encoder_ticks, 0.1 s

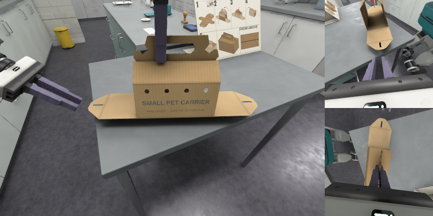R joints 124 7 -97 59 -59 105 -32, 490 -34 186, 0 0 -100, 100 -6 0, 4. L joints 107 58 -111 77 148 -77 96, 504 235 39, -4 -74 -67, -100 6 0, 21. Torso joints 212. Base. Head -5 44. Camera 152 -7 335, 72 -6 -69, -9 -100 0
3457,2126,949,2722,1371,3241,1680,4,3262,2711,788,2926,3729,1172,3139,21,212,0,0,2048,1990,2548

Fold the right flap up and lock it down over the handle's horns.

3458,2126,948,2722,1372,3241,1681,0,3253,2719,787,2972,3720,1210,3153,21,212,0,0,2048,1988,2547
